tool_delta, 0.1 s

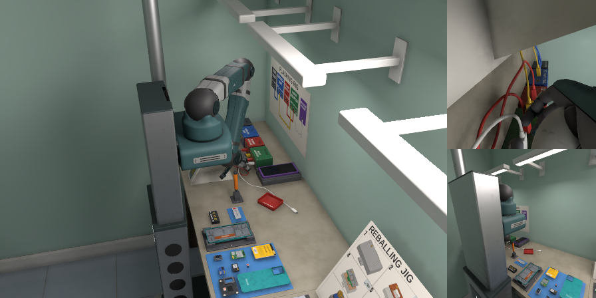R 84 1067 1607, 65 71 26, -25 -13 96, 11, tips 18 29 107, 18 65 108, 7 43 74. Base. Camera 1095, -1 52 85, 100 3 0

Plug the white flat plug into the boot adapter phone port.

R500500500500500500499t500502500i500497500m500500500 B500500500
